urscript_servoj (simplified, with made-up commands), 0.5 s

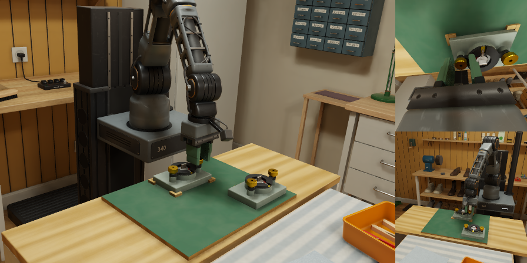R joints 21 18 120 0 42 158, 419 -136 73, 0 0 -100, 2 -100 0, 32. Torso joints 478. Base. Camera 1051 -854 482, -63 70 -33, 73 68 6
servoj([0.3608, 0.3207, 2.0916, -0.0052, 0.7293, 2.7656])
rq_move(169)
set_torso([0.478])
set_base([0.000, 0.000, 0.0000])

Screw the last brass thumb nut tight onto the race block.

servoj([0.3620, 0.2466, 2.1010, 0.0017, 0.7660, 2.7593])
rq_move(60)
set_base([0.000, 0.000, 0.0003])
